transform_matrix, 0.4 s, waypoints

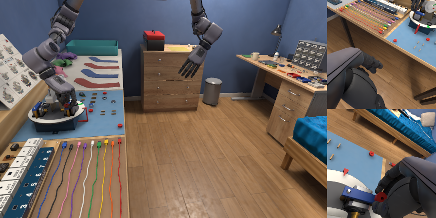R 321 -385 139, -1 -8 -100, 29 95 -8, 15, tips 16 33 124, 22 62 125, 5 65 125, -11 40 63, -27 37 57. L 180 211 269, -53 -26 -81, -77 55 32, 96, tips 15 12 123, 26 -105 124, 5 -106 125, -16 -106 122, -40 -102 103. Base. Camera 1215 -127 568, -87 19 -46, 19 98 5
right matrix: -0.956 0.293 -0.014 0.321 0.293 0.953 -0.075 -0.385 -0.009 -0.076 -0.997 0.139; gripper: 0.015; thumb: 0.016 0.033 0.124; index: 0.022 0.062 0.125; middle: 0.005 0.065 0.125; ring: -0.011 0.040 0.063; little: -0.027 0.037 0.057
left matrix: -0.360 -0.769 -0.528 0.180 -0.791 0.552 -0.265 0.211 0.495 0.323 -0.807 0.269; gripper: 0.096; thumb: 0.015 0.012 0.123; index: 0.026 -0.105 0.124; middle: 0.005 -0.106 0.125; ring: -0.016 -0.106 0.122; little: -0.040 -0.102 0.103
base: 0.000 0.000 0.000

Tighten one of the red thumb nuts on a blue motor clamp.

right matrix: -0.400 0.916 0.026 0.323 0.912 0.401 -0.089 -0.383 -0.092 -0.011 -0.996 0.140; gripper: 0.000; thumb: 0.017 0.049 0.119; index: 0.021 0.054 0.122; middle: 0.005 0.054 0.121; ring: -0.011 0.040 0.058; little: -0.027 0.037 0.054
left matrix: -0.356 -0.771 -0.527 0.180 -0.794 0.548 -0.265 0.211 0.493 0.324 -0.807 0.269
